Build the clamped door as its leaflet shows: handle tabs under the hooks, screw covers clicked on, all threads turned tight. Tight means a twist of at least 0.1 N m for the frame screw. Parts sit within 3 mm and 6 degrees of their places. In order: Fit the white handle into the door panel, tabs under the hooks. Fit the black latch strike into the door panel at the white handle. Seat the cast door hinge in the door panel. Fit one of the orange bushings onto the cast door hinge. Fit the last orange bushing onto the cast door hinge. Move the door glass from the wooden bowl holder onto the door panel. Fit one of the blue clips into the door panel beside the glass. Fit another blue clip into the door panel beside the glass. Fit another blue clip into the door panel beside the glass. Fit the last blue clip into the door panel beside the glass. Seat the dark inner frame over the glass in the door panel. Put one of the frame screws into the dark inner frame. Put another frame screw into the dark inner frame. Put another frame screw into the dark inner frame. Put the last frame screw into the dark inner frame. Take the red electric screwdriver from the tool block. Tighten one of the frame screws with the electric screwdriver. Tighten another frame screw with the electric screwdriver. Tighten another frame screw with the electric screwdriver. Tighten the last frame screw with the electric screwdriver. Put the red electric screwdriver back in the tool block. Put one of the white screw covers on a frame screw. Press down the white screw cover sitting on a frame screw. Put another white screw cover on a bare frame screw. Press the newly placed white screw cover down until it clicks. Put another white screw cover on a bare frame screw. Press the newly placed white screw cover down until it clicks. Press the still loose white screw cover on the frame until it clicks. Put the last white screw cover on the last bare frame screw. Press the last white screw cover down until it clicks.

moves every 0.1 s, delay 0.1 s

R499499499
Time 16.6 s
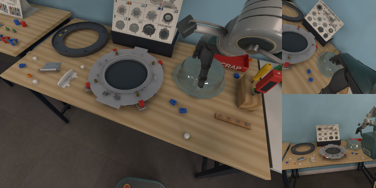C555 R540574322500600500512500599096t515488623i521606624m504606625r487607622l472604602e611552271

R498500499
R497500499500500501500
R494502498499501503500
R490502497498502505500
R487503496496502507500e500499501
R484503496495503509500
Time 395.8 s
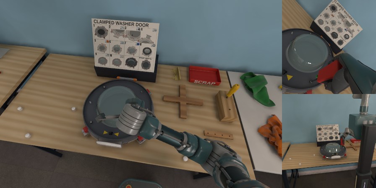C555 R486641318502600502496498600036t507521623i521570625m505575626r488565621l473588610e561623268

Rt520529492m499483495
Rt522530492
Rt523530491
Rt524530491
R499499498500500500500
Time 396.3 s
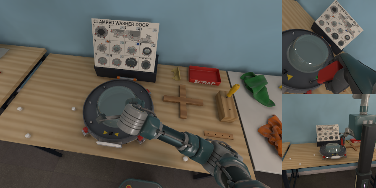C555 R486641317501600502494498600036t505521623i522569625m505575626r488565621l473588610e562623268

R499499499500497500500
R499499499499491500500
R499499499499485500500
R498498499500481500500
R498496499500481500500
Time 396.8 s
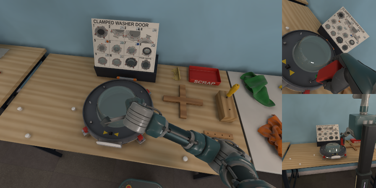C555 R486641317501600502475498597036t513520624i521570625m504573626r488565621l473588610e566621268

R495492498500484501500t515532490m499488496
R492487497500488501500
R481481494500493501500e492494515
R469476491501495501500t497532490i500483495m501491497
R457479485500495500500
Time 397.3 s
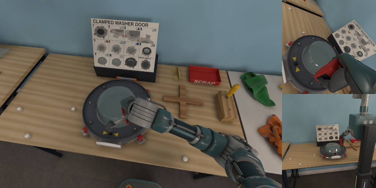C555 R481636315500600502452498588033t529522624i520572626m503568625r488565621l473588610e570617271

R450488483499494500500t488529490i500480494m502494498
R449490483499494500500
R455491484499494500500t498529490m501489496
R467493488500496500500t502529491i500481495
R479496492500497500500
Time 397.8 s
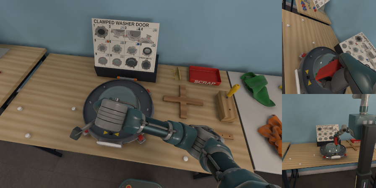C555 R459630308500600501443499582036t517521624i521572625m504572626r488565621l473588610e550618280

R490497496t504530491
hold
R500499499
hold
hold
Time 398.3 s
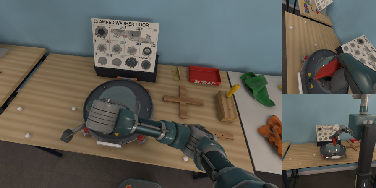C555 R455629306500600501441499581036t520521624i521572626m504572625r488565621l473588610e544618281

hold
Rt503530491
R500499498
hold
hold
hold
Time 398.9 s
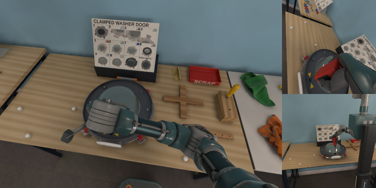C555 R455629306500600501441499581035t522521624i521572626m504571625r488565621l473588610e545618281

B501503500
B506512499
B512526499
B518540498
B522548498
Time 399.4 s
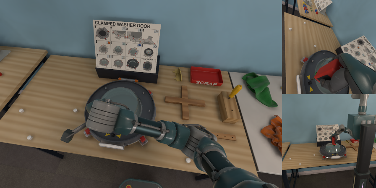C555 R454629307500600501441499581035t522521624i521572626m504571625r488565621l473588610e544618281

B523551497
B521548498
B517539498
B512526498
B506511499
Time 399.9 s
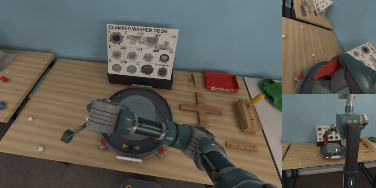C555 R456630306500600501442499581035t523521624i521572626m504571625r488565621l473588610e548618279

Rt501530491i499480495m500490497
hold
R501499499
hold
hold
